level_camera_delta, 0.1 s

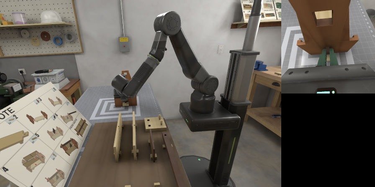R -121 387 868, -3 70 71, 100 -1 5, 9. Base. Camera 453, -2 38 93, 100 5 0

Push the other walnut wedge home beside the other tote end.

R500501500501500500520
